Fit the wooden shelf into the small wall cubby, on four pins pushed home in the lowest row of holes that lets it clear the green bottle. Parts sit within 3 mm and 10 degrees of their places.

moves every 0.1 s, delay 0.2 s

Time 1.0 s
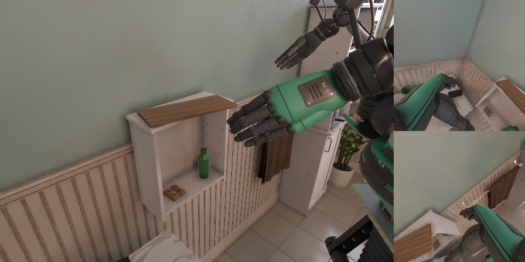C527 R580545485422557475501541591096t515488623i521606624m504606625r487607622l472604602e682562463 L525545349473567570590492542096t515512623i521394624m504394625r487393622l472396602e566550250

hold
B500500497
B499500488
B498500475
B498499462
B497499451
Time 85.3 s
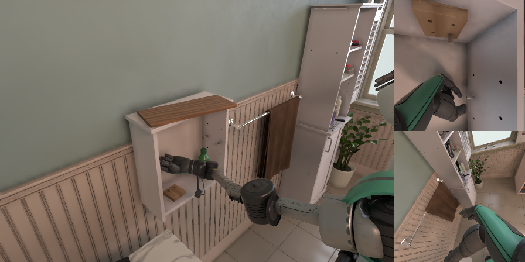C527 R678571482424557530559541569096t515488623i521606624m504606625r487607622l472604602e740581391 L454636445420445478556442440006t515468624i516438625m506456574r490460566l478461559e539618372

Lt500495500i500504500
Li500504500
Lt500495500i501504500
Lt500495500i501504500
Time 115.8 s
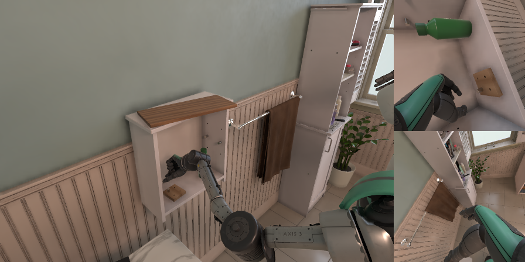C527 R678570482424557530559541569096t515488623i521606624m504606625r487607622l472604602e740581391 L464657446424565497491485401013t515472624i515432626m507456574r490460566l478461559e524623347

L501510499505501493500
L500507500503501496500
L500504500
L501502500
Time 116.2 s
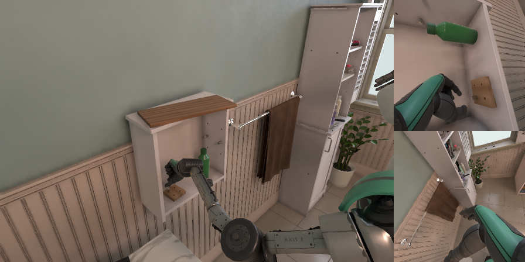C527 R678570482424557530559541569096t515488623i521606624m504606625r487607622l472604602e740581391 L465663446435576506488498401013t515472624i515432626m507456574r490460566l478461559e524625344

hold
hold
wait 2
L499505499500500501500t500498500i500501500
L499511499501500502500t501492498i501507498m500500499r500500499l501500499
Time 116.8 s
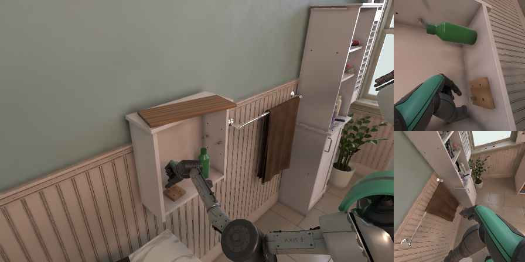C527 R678570482424557530559541569096t515488623i521606624m504606625r487607622l472604602e740581391 L465663447436577507488499401013t515472624i515432626m507456574r490460566l478461559e524625343

L500514499t500498500i500501500m499500500r500501500l501500500
L500513500t501492498i501507498m500500499r500500498l501500499
L500512500t501488496i502511496m500500497r500500497l500500497
L500509500t500503501i500498501m500500501r500500501l500500501
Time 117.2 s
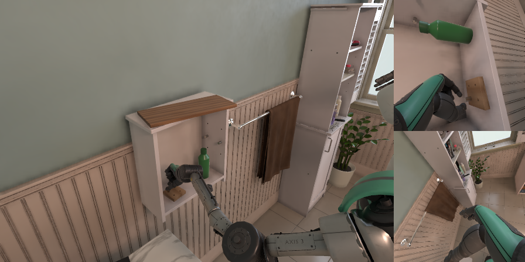C527 R678570482424557530559541569096t515488623i521606624m504606625r487607622l472604602e740581391 L465668446435576507488499401007t515468624i516435625m506456574r490460566l479461559e525627343

L500505500t500502501i500497501m500500501r500500501l500500501
Lt501497499i500502499m500500499r500499499l500499500
Lt500504501i499498501m500500501r500500501l500500501
Li499498501r500500501
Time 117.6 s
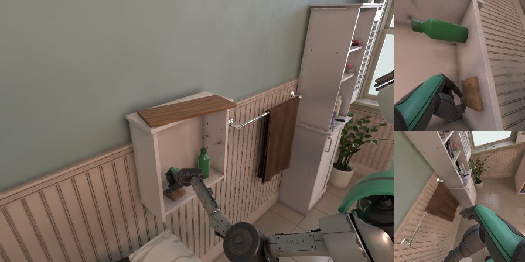C527 R678570482424557530559541569096t515488623i521606624m504606625r487607622l472604602e740581391 L465671446435576507488499401005t515467624i516436625m506456574r490460565l479461559e526628343

hold
hold
L500499500
L500499501
hold
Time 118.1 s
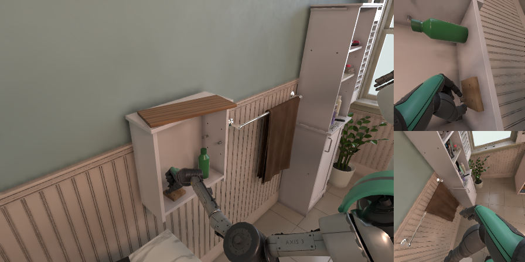C527 R678570482424557530559541569096t515488623i521606624m504606625r487607622l472604602e740581391 L465671446435575507488499401009t515470625i515435626m506456574r490460566l479461560e526628343

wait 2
L501499500t500494500i500505500
hold
Lt500494500i500505500
L500500500t500495500i501506500
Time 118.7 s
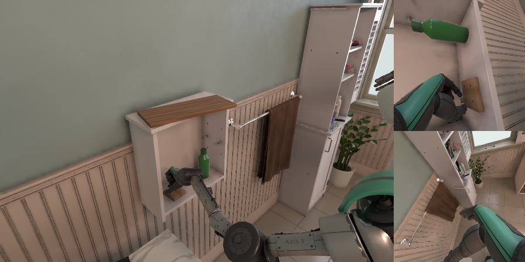C527 R678570482424557530559541569096t515488623i521606624m504606625r487607622l472604602e740581391 L465671447435575507488499401008t515469625i515436626m506456574r490460566l479461560e526628344

Li501506500
Lt500497499i500504499
Lt501492497i501507497m500500498r500500498l500500498
Lm500500497r500500497l501500497
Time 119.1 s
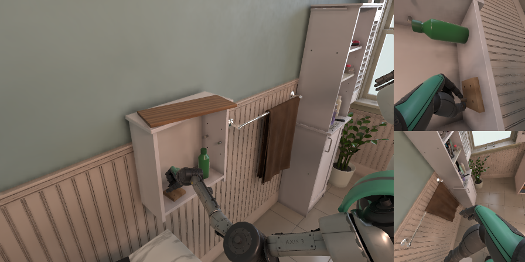C527 R678570482424557530559541569096t515488623i521606624m504606625r487607622l472604602e740581391 L465671447435575507488499401001t515465625i516441627m506456574r490460566l479461560e526628344

Lt501489497i502509497
Lm500500497r500500497l501499497
L500498500t501491498m500500497r500500497
L500496500
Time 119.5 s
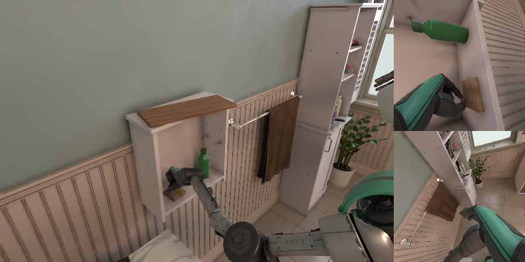C527 R678570482424557530559541569096t515488623i521606624m504606625r487607622l472604602e740581391 L465671447435575507488499401000t515464624i516441626m506456572r490460563l479461557e526628344

L500493500m500500497r500500497l500500498e497495499
L500491500e496494499
L500491500t501491497m500500497r500499498l500499498
L501492500499500501500
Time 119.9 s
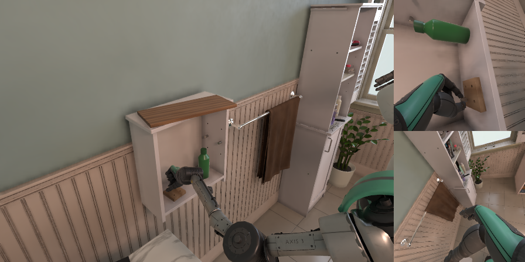C527 R678571482424557530559541569096t515488623i521606624m504606625r487607622l472604602e740581391 L465669447435575507488499401000t515464625i516441626m506456569r490460561l479460555e525627343

L501491499498499503500m500500497r499499499l500499499
L501490498496498506500
L502488496493498511500m500499499r499499499
L503486495490497515500
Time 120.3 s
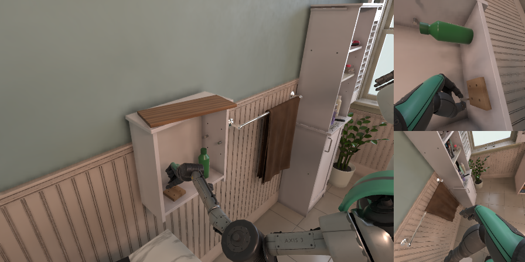C527 R678570482424557530559541569096t515488623i521606624m504606625r487607622l472604602e740581391 L465666447433574506488498401000t515463625i516441626m506456566r490459559l479459553e525626343

L504486494488497518500
L504486493487497520500
L504486493487496521500
L503486493487496522500
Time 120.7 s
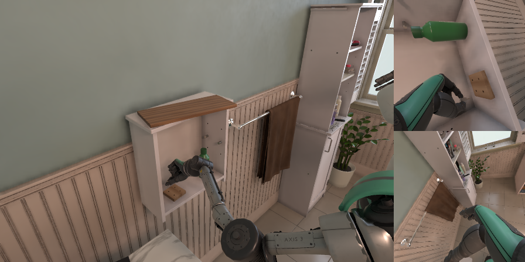C527 R678570482424557530559541569096t515488623i521606624m504606625r487607622l472604602e740581391 L465660444420559494494483402000t515463625i517441626m506455565r490458558l478459553e524625343

L503487493486496522500
L503488492486496521500
L503488492487496521500
L502488492487496522500
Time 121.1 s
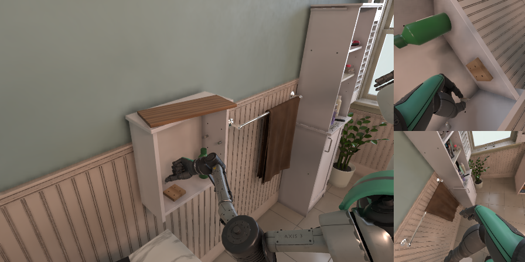C527 R678570482424557530559541569096t515488623i521606624m504606625r487607622l472604602e740581391 L466653440406528481508464407000t515463625i517441626m506455565r490458558l478459553e525625345

L502487492486496522500t502491497r500499499
L501487492486496521500
L501488491487496521500
L500489491487496521500e500497505
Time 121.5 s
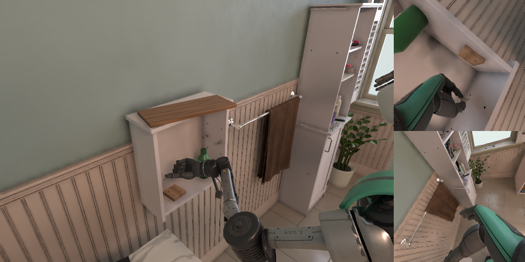C527 R678570482424557530559541569096t515488623i521606624m504606625r487607622l472604602e740581391 L467646437404493474526452416000t515463625i517441626m506455565r490458558l478459552e526625348

L500489491488496519500
L498490491490497516500
L497492492492498512500
L496495493494498509500
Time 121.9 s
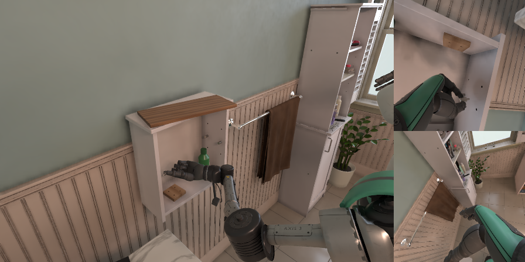C527 R678571482424557530559541569096t515488623i521606624m504606625r487607622l472604602e740581391 L468639433412460473546448428000t516463624i517441626m506455565r490458557l478459552e526624350

L497497494497499505500
L498499496
L498500498
hold
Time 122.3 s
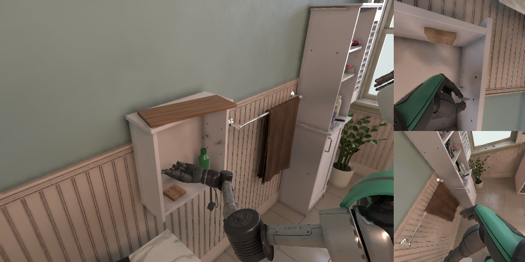C527 R678570482424557530559541569096t515488623i521606624m504606625r487607622l472604602e740581391 L467636430420446475555449434000t516463624i517441626m506455565r490458557l478459552e526624349

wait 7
L500500500
hold
hold
L500500499498500501500
L499499498496500501500
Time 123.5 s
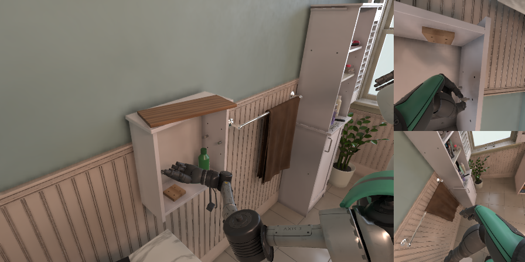C527 R678570482424557530559541569096t515488623i521606624m504606625r487607622l472604602e740581391 L466636430420446475555449434000t516463624i517441626m506455565r490458557l478459552e526624349

L497499497
L496499497499500500500
L497500496499500500500
L497500496t502491498
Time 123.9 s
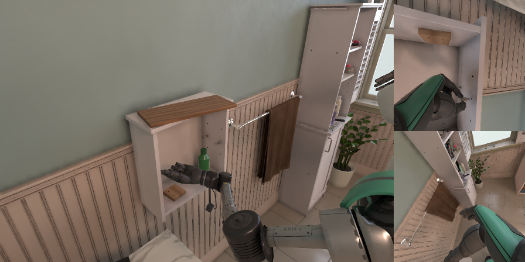C527 R678570482424557530559541569096t515488623i521606624m504606625r487607622l472604602e740581391 L466636429420444477555447435000t516463624i517441626m506455565r490458557l478459552e525624348

L497500497
L497499498
hold
L499500499
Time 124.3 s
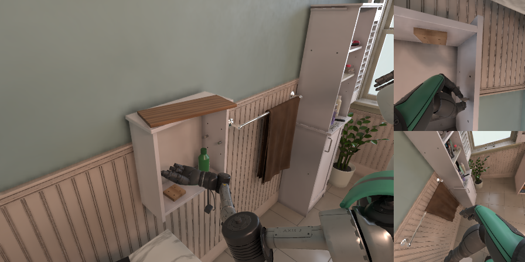C527 R678570482424557530559541569096t515488623i521606624m504606625r487607622l472604602e740581391 L464636428420444478555447436000t516463625i517441626m506455565r490458557l478459552e525623346

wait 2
Lt501495499i500505499
Lt501500500i500501500
Lt500501500i500499500
Lt500502500i500498500
Lt500502500i500498500
Lt501503500i500497500
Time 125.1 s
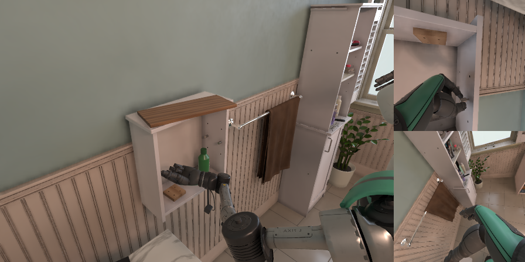C527 R678571482424557530559541569096t515488623i521606624m504606625r487607622l472604602e740581391 L464636428420444478555447436002t515465625i516440626m506455565r490458557l478459552e524623346

Lt500505499i499497499m500500502r500502502l500501502
Lt500503499i499498499m500499504r500501504l501502503
Lm500501506l501503503
Lm500500504r500500502l501501504
